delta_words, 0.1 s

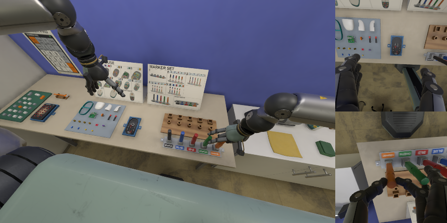R 296 557 215, -7 99 8, -98 -8 16, 14, tips 0 -16 144, 23 77 145, 0 16 145, -23 77 145. L -287 379 389, 0 100 0, 98 0 -21, 126, tips 0 76 145, 23 -74 147, 0 -74 147, -23 -74 147. Base. Camera 708, 0 81 58, 100 0 0

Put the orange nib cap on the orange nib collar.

R right 0 close 3t500500500i500500500m500500500r500500500 L right 0 tipaway 0 B500500500
